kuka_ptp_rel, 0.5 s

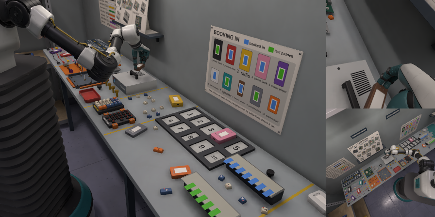R joints 3 53 107 40 -68 23, 466 -460 132, 0 0 -100, 99 -14 0, 65, tips 15 6 125, 23 86 125, 6 86 125, -10 43 56, -22 42 50. Torso joints 376. Base. Camera -849 -921 634, 85 21 -49, 24 -97 1

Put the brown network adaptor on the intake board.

PTP_REL {A1 0.20, A2 -0.25, A3 -0.05, A4 -0.15, A5 -0.23, A6 -0.15}
GRIP(50.8)
SET_base({forward -20.9, left -13.8, turn_left -12.92})
